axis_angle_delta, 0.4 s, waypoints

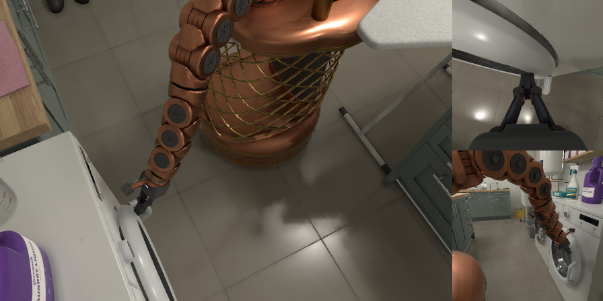R 643 416 572, 57 16 -80, 26 -97 0, 0. Camera 593 853 1673, -20 -40 -89, -89 45 0

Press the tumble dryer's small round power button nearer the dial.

position: -0.9 0.3 14.1; rotation: 0.18 -0.93 -0.31 22.6; gripper: 0.0
